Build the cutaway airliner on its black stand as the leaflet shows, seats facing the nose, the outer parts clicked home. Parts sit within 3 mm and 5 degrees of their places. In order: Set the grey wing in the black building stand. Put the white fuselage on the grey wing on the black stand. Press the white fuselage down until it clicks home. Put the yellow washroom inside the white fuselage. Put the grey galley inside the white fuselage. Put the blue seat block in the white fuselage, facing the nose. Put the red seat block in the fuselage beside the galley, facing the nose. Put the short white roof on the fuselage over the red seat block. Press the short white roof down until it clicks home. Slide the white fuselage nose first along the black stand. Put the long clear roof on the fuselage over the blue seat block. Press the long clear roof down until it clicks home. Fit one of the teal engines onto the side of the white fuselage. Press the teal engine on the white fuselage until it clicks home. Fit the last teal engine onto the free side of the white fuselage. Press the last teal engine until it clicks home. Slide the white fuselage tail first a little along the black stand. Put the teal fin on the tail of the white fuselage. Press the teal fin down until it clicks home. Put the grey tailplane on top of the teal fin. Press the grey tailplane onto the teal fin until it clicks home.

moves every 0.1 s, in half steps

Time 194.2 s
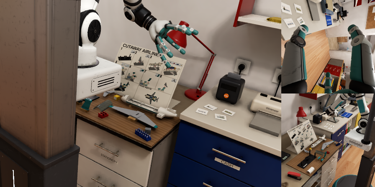C523 R551564531580542456472462412158t500410647i585472647m553573647r447573647l415472647e473462496

R501498496
Ri502499499l498499499
Ri510497495l490497495
Ri519494489l481494489
Ri518494489l482494489
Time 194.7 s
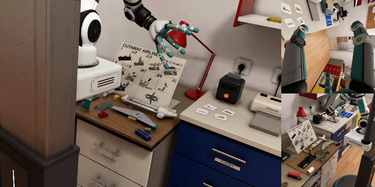C523 R551564531580541456472461412158t500410647i597468641m553573647r447573647l403468641e473462496

Ri516495489l484495489
Ri512496490l488496490
hold
Ri505499496l495499496
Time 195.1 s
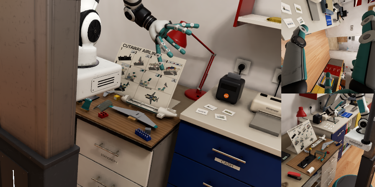C523 R551564531580541456472461412158t500410647i611464630m553573647r447573647l389464630e473462496

hold
R501502496506504499500t500504500i501500500m498497500r502497500l499500500
R499506494517510495500t500507500m496494500r504494500
R499510492526518492500t500510500m494492500r506492500
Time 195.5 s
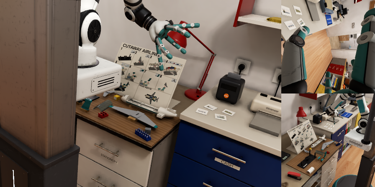C523 R550565531579543456466470411153t500415647i613463629m550568647r450568647l387463629e473462497

R499514492534524490500t500511500m494491500r506491500
R499516492543530487500t500509500m494491500r506491500
R498518489547536484500t500507500m494491500r506491500
R498520489548538482500t500505500m493491500r507491500
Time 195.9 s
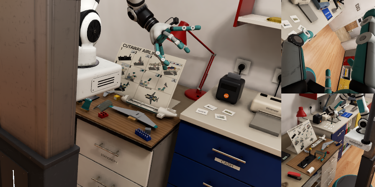C523 R550569529572550452444503418128t500427647i613464629m542558647r458558647l387464629e475463497

R497520491546538482500t500505500m493491500r507491500
R497518491546540482500t500506500m493491500r507491500
R497518493546540482500t500507500m494491500r506491500
R497518493544542481500t500508500m497497500r503497500
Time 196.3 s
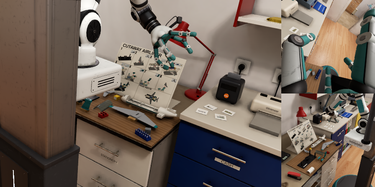C523 R549574528565557450425537445106t500434647i613464629m535547647r465547647l387464629e476463498

R497518493544544481500t500508500m497496500r503496500
R497518495544544481500t500509500
R495518495542544481500t500503499m496495499r504495499
R495518495540544481500t500521496i497501502m487481495r513481495l503501502
